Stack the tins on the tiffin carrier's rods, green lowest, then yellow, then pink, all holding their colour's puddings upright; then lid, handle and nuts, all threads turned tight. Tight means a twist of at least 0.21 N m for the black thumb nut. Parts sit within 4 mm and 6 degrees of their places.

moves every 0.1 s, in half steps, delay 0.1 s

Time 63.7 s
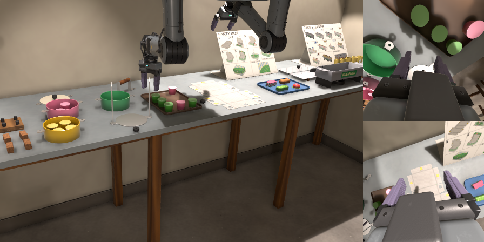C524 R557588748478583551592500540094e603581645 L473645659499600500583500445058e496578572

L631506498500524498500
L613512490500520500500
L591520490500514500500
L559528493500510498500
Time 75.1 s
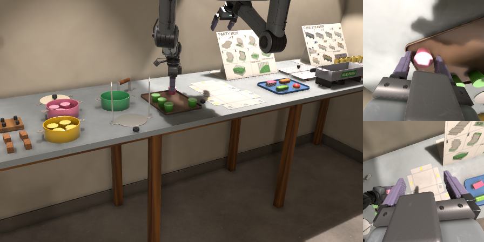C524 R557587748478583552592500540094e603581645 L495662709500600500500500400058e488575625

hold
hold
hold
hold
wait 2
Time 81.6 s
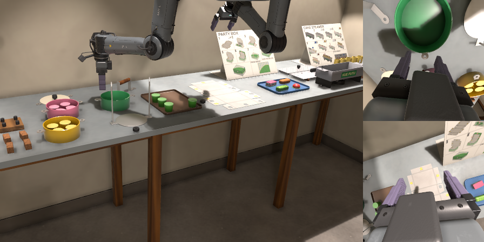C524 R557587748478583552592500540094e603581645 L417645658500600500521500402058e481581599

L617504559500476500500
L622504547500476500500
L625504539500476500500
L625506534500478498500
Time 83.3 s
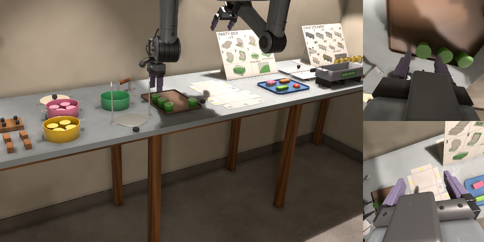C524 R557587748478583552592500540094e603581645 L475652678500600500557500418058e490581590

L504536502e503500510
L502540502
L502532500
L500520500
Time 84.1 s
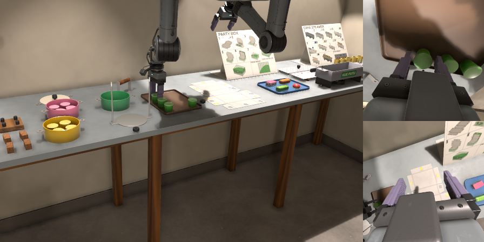C524 R557587748478583552592500540094e603581645 L476662678500600500557500418058e489581593

hold
L500500500500500500500
hold
hold
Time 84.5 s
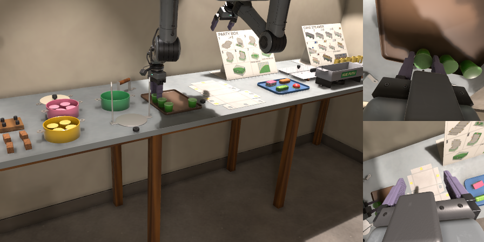C524 R557587748478583552592500540094e603581645 L476662678500600500557500418044e490581593

hold
L500500500500500500496
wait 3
L500478500
L496456498
L477442490500498500500
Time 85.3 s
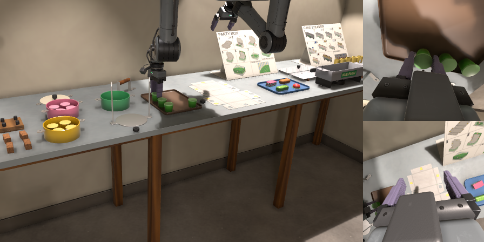C524 R557587748478583552592500540094e603581645 L476659678500600500557500418043e490581592

L452438478500496500500
L423452463500486500500
L402474449498476500500
L390486446498468500500
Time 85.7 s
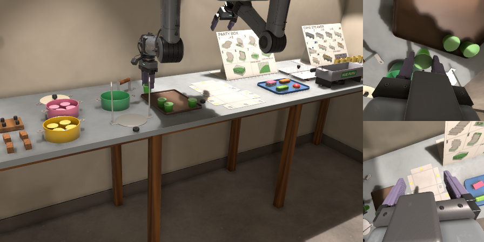C524 R557587748477583551592500540094e603581645 L463648672500600500563500423043e492581587

L390488446500464500500
L392490448500462502500
L398492451500462502500
L409496458500462502500
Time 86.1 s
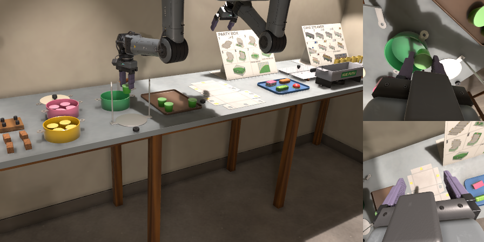C524 R557587748477583552592500540094e603581645 L439645660500600500582500443043e495581588

L429498465500464500500
L450504475498472500500
L469506485498484502500
L485504493500492502500
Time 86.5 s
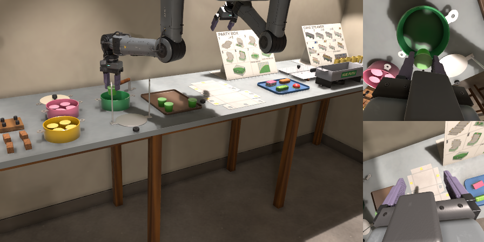C524 R557587748477583552592500540094e603581645 L425645653501600500593499464043e493581593

hold
hold
hold
L500518502
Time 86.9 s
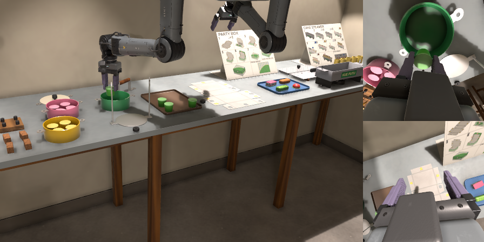C524 R557587748478583552592500540094e603581645 L424646652500600500594500466043e492581593

L502540504
L502558504
L502566502
L500554500
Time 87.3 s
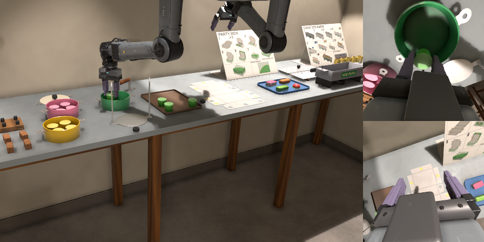C524 R557587748478583552592500540094e603581645 L424656653500600500594500466043e490581593

L500534500500500500510
L500516500500500500504
hold
hold
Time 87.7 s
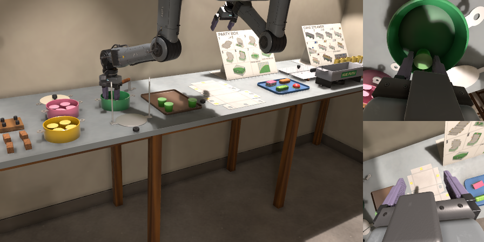C524 R557587748478583552592500540094e603581645 L424662653500600500594500466053e488581594

hold
hold
hold
hold
L500478500
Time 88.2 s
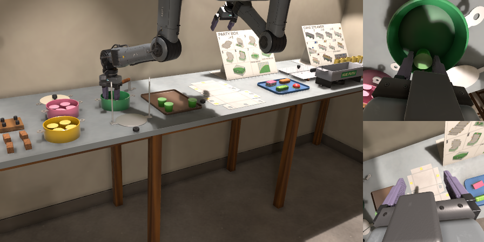C524 R557587748478583552592500540094e603581645 L424662653500600500594500466047e488581594

L504452500500500500511
L526430504
L553424511
L587446516
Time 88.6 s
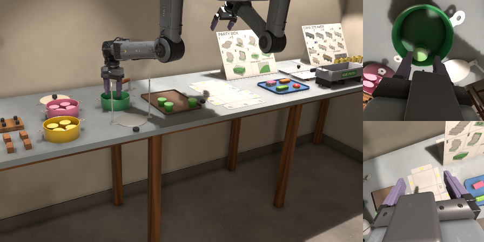C524 R557587748477583551592500540094e603581645 L428650653500600500594500466058e492581592

L615474520
L629492522
L629502522
L624508523
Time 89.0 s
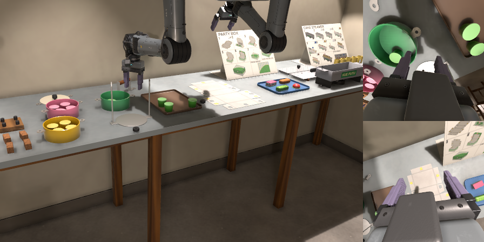C524 R557588748478583551592500540094e603581645 L453645658500600500594500466058e498580581

L620514523
L605520518
L583524514
L553526511
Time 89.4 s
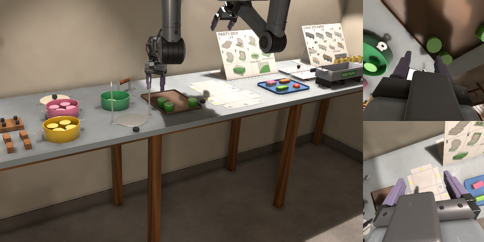C524 R557587748478583551592500540094e603581645 L478648662500600500594500466058e494579575

L530524507
L512514503
hold
hold
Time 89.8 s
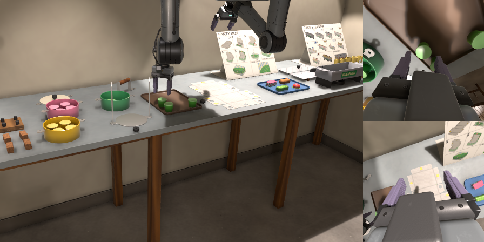C524 R557587748478583552592500540094e603581645 L483652664500600500594500466058e493579576

L498512498
L500524496
L500534496e515500507
L498540496
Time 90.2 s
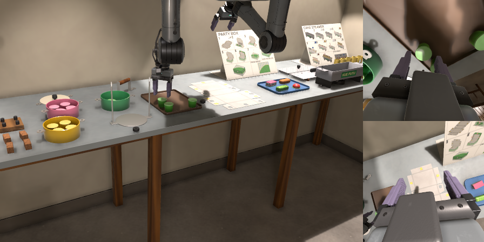C524 R557587748478583552592500540094e603581645 L483656663500600500594500466058e493579576

L500534498
L498520500
L498508500
hold
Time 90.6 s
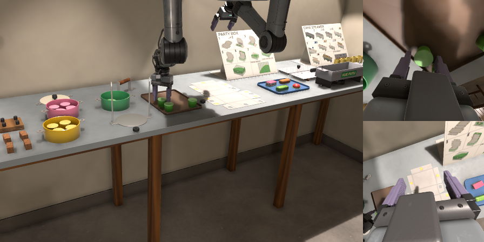C524 R557587748478583552592500540094e603581645 L483662663500600500594500466058e496579578

L502500500
L500500500500500500482
hold
L500500500
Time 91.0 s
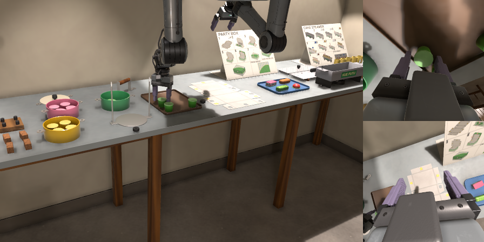C524 R557587748478583552592500540094e603581645 L483662663500600500594500466058e496579578

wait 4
L500500500500500500496
hold
hold
L500480500
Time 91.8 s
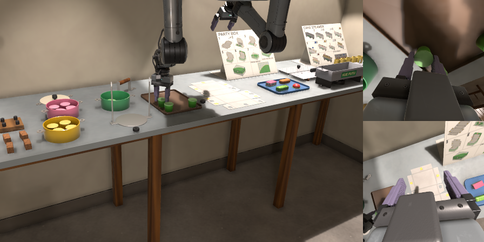C524 R557587748478583552592500540094e603581645 L483662663500600500594500466043e496579578

L498456502
L484430503
L463416505
L429432510
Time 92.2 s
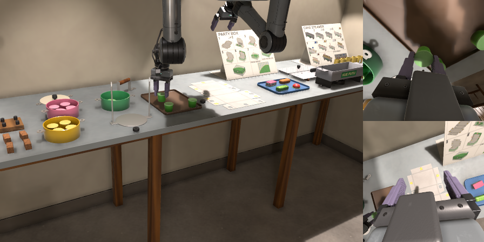C524 R557587748478583551592500540094e603581645 L482653663500600500594500466043e494579576

L398456515
L384474518
L380486517
L382494515
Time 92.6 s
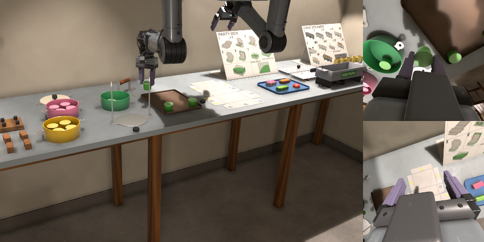C524 R557587748478583552592500540094e603581645 L462642666501600500594499466043e495580582

L388500516
L404508513
L425514511
L451520506
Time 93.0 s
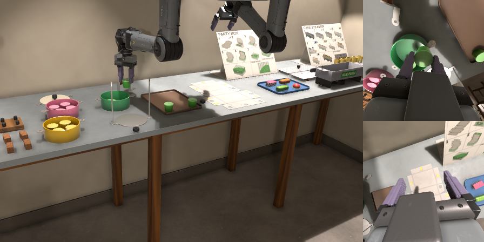C524 R557587748477583552592500540094e603581645 L438642669501600500594499466043e490581595

L474520504
L490512501
hold
hold
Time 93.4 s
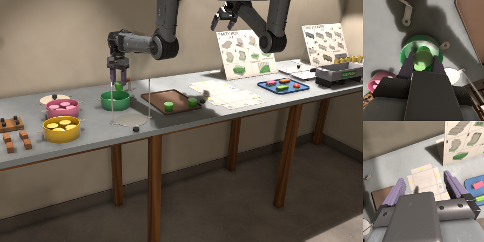C524 R557587748478583552592500540094e603581645 L430646670500600500594500466043e486581599

hold
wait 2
L500520498
L498540496
L498558496
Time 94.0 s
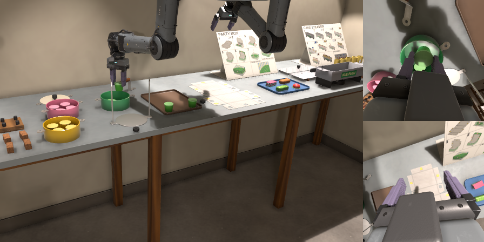C524 R557587748478583552592500540094e603581645 L430647670500600500594500466043e486581599

L500566498
L500554500
L500534500500500500510
L500516500500500500504
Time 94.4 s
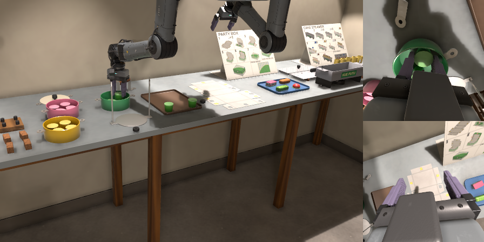C524 R557587748478583552592500540094e603581645 L430660669500600500594500466043e485581601

L500504500
hold
hold
hold
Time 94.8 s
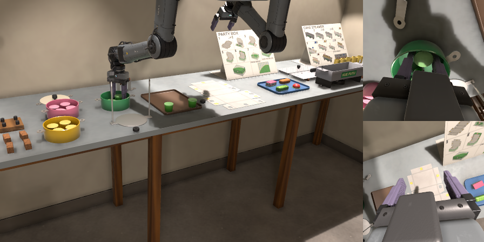C524 R557587748478583552592500540094e603581645 L430662669500600500594500466047e484581602

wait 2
L500486500
L500470500
L500450500
L500436500
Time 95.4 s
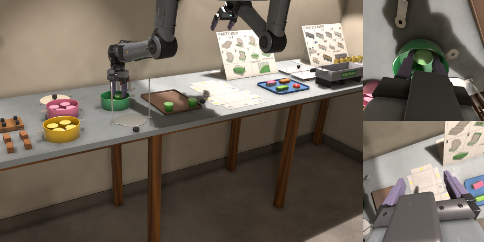C524 R557587748478583552592500540094e603581645 L430659669500600500594500466047e485581601

L500436500
L500444500
L500460500500500500500
L500476500
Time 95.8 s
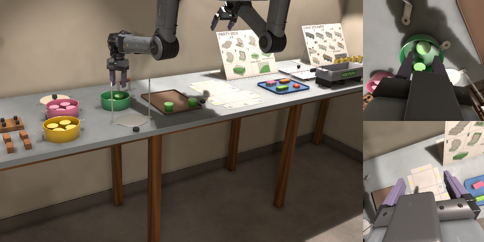C524 R557587748478583551592500540094e603581645 L430645669500600500594500466047e487581599

L500490500
hold
hold
B499500504
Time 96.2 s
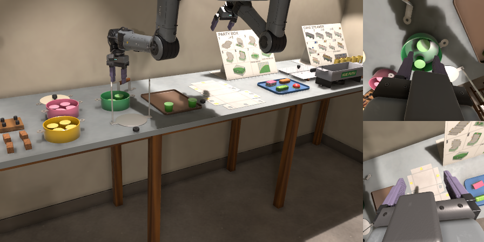C524 R557587748478583552592500540094e603581645 L430642669500600500594500466047e487581598

B500500516
B500500533
B500499548
B501499559
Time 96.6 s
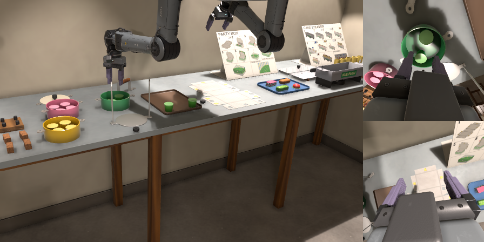C524 R548587748474583550589500546094e601581648 L427642661500600500596500472047e487581595

B501500565
B501500565
B500499559
B500499550
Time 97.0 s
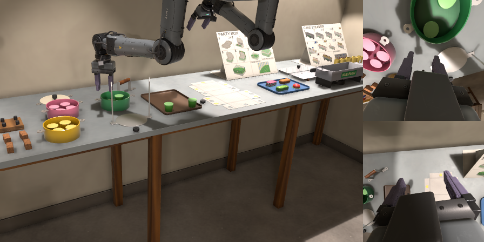C524 R520588745465583544578500563094e593581657 L419642636500600500600500491047e491581584

B500500536
B501500520
hold
hold
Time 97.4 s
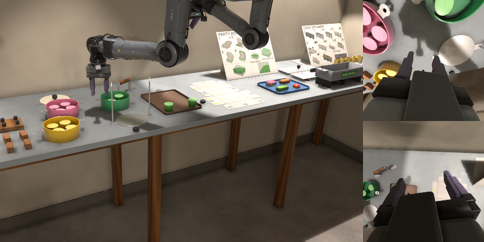C524 R508588742461583540572500570094e587581662 L417642623500600500600500501047e495581577

hold
hold
hold
hold
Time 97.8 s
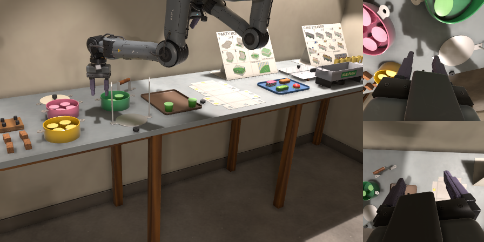C524 R508587742461583540572500570094e587581662 L417642624500600500600500501047e495581577

L512484508500498500511
L529468518500494500500
L561472538500488500500
L589486556500482500500
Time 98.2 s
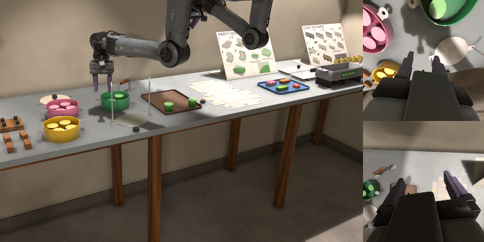C524 R508587742461583540572500570094e587581662 L422638627500600500600500504047e496581576

L604502566500478500500
L607512567500474500500
L610516566501474498500
L611518565501474498500
